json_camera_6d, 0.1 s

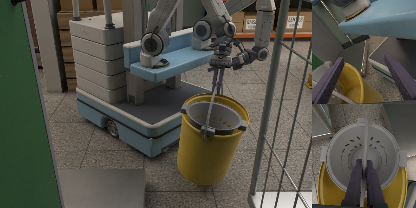R 235 -52 1173, -17 98 -7, -94 -14 31, 8. L 270 -166 1413, -94 33 -10, -11 -3 99, 80. Camera 925, -1 -90 -44
{"right": {"position": [0.235, -0.052, 1.173], "rotation": [-0.294, -0.124, -0.948, -0.940, -0.144, 0.310], "gripper": 0.008}, "left": {"position": [0.270, -0.166, 1.413], "rotation": [-0.322, -0.945, -0.064, -0.114, -0.029, 0.993], "gripper": 0.080}}

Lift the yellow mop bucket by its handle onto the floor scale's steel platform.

{"right": {"position": [0.236, -0.067, 1.167], "rotation": [-0.297, -0.123, -0.947, -0.939, -0.139, 0.313], "gripper": 0.000}, "left": {"position": [0.270, -0.166, 1.413], "rotation": [-0.322, -0.944, -0.064, -0.114, -0.028, 0.993], "gripper": 0.080}}
